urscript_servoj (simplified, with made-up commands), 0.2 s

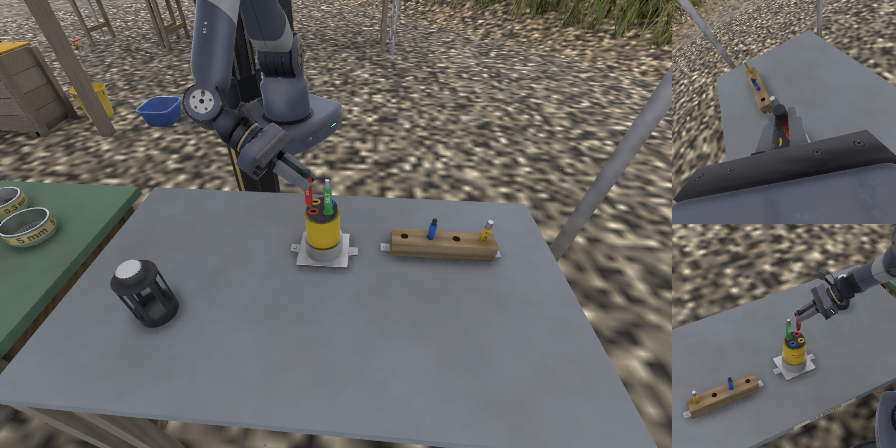R joints 65 41 98 -107 -61 48, 418 -323 220, 81 24 -53, 28 -96 0, 15. Torso joints 499. Base. Camera 768 -693 582, -44 58 -69, 80 59 -1
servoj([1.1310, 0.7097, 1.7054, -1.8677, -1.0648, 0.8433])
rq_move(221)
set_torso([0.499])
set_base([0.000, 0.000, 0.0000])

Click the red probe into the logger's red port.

servoj([1.1280, 0.7109, 1.7054, -1.8650, -1.0628, 0.8424])
rq_move(255)
set_base([0.000, 0.000, 0.0001])
